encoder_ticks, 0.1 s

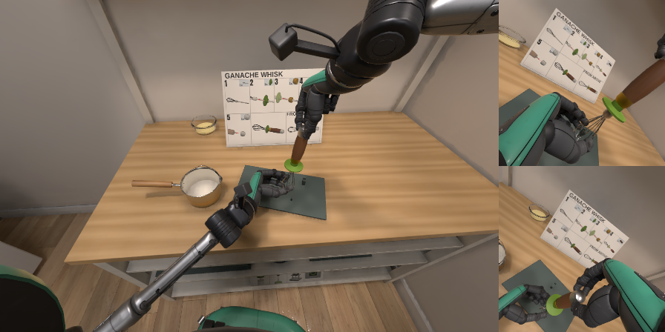R joints 132 40 -111 118 84 -66 71, 460 -55 295, -3 3 -100, 99 16 -3, 15, tips 15 30 124, 25 60 126, 6 60 125, -10 43 56, -22 42 51. L joints 0 20 -35 120 -13 -28 108, 454 -38 118, 39 -89 -25, -92 -40 0, 21, tips 15 -27 124, 21 -62 126, 4 -64 126, -12 -58 122, -28 -59 109. Torso joints 285. Base. Head 9 41. Camera 119 11 521, 69 11 -72, 15 -99 -1
3555,2507,788,3388,3008,1301,2859,15,15,30,124,25,60,126,6,60,125,-10,43,56,-22,42,51,2043,2281,1648,3418,1895,1724,3280,21,15,-27,124,21,-62,126,4,-64,126,-12,-58,122,-28,-59,109,285,0,0,2048,2146,2518

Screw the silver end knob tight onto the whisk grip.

3586,2395,769,3344,3029,1151,3153,0,20,53,117,22,46,121,5,51,121,-10,43,55,-21,42,51,2043,2280,1648,3419,1895,1722,3280,5,17,-53,115,20,-49,121,4,-49,118,-13,-57,122,-28,-59,109,285,0,0,2048,2146,2518
